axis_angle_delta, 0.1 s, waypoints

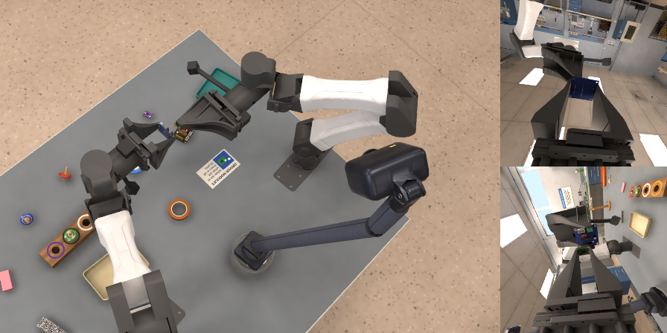R 272 -46 272, 8 99 -6, 3 -6 -100, 19. L 285 -6 256, -8 -100 5, 100 -8 3, 41. Camera -115 433 1422, 17 -39 -90, -77 -63 13

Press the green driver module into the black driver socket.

right position: 0.4 0.8 -0.4; gripper: 0.9
left position: -0.1 0.1 -0.1; rotation: -0.63 0.50 -0.59 0.1; gripper: 3.1
